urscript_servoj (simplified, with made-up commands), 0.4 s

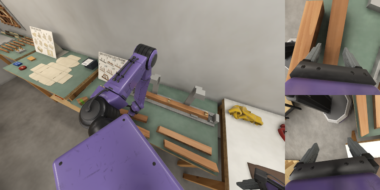R joints 138 65 34 127 86 100 -93, 323 -263 301, -38 4 -93, 88 34 -34, 94. L joints 107 20 -8 122 59 28 -148, 224 409 50, -24 35 -91, 83 56 0, 71. Torso joints 821. Base. Head 52 54. Camera 95 58 808, 36 46 -81, 79 -62 0
right: servoj([2.4022, 1.1381, 0.5958, 2.2210, 1.5078, 1.7459, -1.6267])
right: rq_move(0)
left: servoj([1.8697, 0.3493, -0.1421, 2.1322, 1.0345, 0.4939, -2.5832])
left: rq_move(64)
set_torso([0.821])
set_base([0.000, 0.000, 0.0000])
set_head([0.9076, 0.9417])

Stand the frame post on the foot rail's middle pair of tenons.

right: servoj([2.4010, 1.1365, 0.5966, 2.2201, 1.5089, 1.7454, -1.6264])
left: servoj([1.8397, 0.3542, -0.1345, 2.1075, 1.0251, 0.4932, -2.5728])
left: rq_move(202)
set_base([0.000, 0.000, 0.0002])
